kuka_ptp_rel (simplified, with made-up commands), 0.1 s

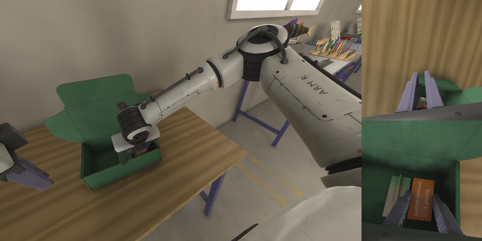R joints 108 18 -119 105 68 -63 95, 534 -58 33, 50 0 -87, 1 -100 0, 49. L joints 124 43 -110 115 -76 79 3, 435 169 149, 18 0 -98, 89 42 16, 14. Torso joints 276. Base. Camera 146 -40 456, 69 -36 -63, -47 -88 0

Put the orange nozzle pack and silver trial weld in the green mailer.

R: PTP_REL {A1 -0.15, A2 -0.06, A3 -0.05, A4 -0.09, A5 -0.13, A6 0.05, A7 0.05}
R: GRIP(64.1)
L: PTP_REL {A1 -0.03, A2 0.01, A3 -0.01, A4 -0.04, A5 -0.01, A6 -0.01, A7 -0.05}
